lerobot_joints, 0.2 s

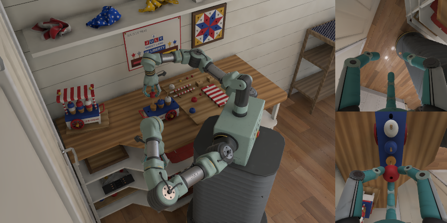R joints 106 23 -94 70 -118 121 72, 586 -151 222, -1 0 -100, -41 91 0, 34, tips 0 -25 146, 22 12 146, -22 12 146. L joints 134 71 -99 129 -108 135 -54, 304 338 278, 0 0 -100, 42 -91 0, 60, tips 0 38 147, 33 -18 146, -33 -19 147. Torso joints 321. Base. Camera -163 1065 1395, 35 -64 -68, -90 -44 -4
{"right_j1.pos": 106.1, "right_j2.pos": 23.4, "right_j3.pos": -94.0, "right_j4.pos": 70.2, "right_j5.pos": -118.0, "right_j6.pos": 120.5, "right_j7.pos": 71.8, "right_grip.pos": 24, "right_thumb_x.pos": 0.0, "right_thumb_y.pos": -24.8, "right_thumb_z.pos": 145.7, "right_index_x.pos": 21.7, "right_index_y.pos": 12.4, "right_index_z.pos": 146.3, "right_middle_x.pos": -22.1, "right_middle_y.pos": 12.3, "right_middle_z.pos": 145.8, "left_j1.pos": 134.1, "left_j2.pos": 71.3, "left_j3.pos": -99.2, "left_j4.pos": 128.5, "left_j5.pos": -108.4, "left_j6.pos": 134.7, "left_j7.pos": -54.3, "left_grip.pos": 42, "left_thumb_x.pos": 0.0, "left_thumb_y.pos": 38.0, "left_thumb_z.pos": 146.8, "left_index_x.pos": 32.8, "left_index_y.pos": -18.4, "left_index_z.pos": 146.2, "left_middle_x.pos": -32.6, "left_middle_y.pos": -19.0, "left_middle_z.pos": 146.7, "t1.pos": 320.8, "forward.pos": 0.0, "left.pos": 0.0, "turn_left.pos": 0.0}

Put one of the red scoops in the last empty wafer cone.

{"right_j1.pos": 105.3, "right_j2.pos": 22.8, "right_j3.pos": -93.6, "right_j4.pos": 69.9, "right_j5.pos": -118.3, "right_j6.pos": 119.7, "right_j7.pos": 72.6, "right_grip.pos": 14, "right_thumb_x.pos": 0.0, "right_thumb_y.pos": -13.5, "right_thumb_z.pos": 141.4, "right_index_x.pos": 5.5, "right_index_y.pos": 3.9, "right_index_z.pos": 138.9, "right_middle_x.pos": -6.1, "right_middle_y.pos": 3.9, "right_middle_z.pos": 138.7, "left_j1.pos": 134.1, "left_j2.pos": 71.2, "left_j3.pos": -99.1, "left_j4.pos": 128.5, "left_j5.pos": -108.3, "left_j6.pos": 134.6, "left_j7.pos": -54.2, "left_grip.pos": 42, "left_thumb_x.pos": 0.0, "left_thumb_y.pos": 38.3, "left_thumb_z.pos": 146.0, "left_index_x.pos": 33.2, "left_index_y.pos": -18.5, "left_index_z.pos": 146.3, "left_middle_x.pos": -32.8, "left_middle_y.pos": -18.5, "left_middle_z.pos": 146.3, "t1.pos": 320.8, "forward.pos": 0.0, "left.pos": 0.0, "turn_left.pos": 0.0}
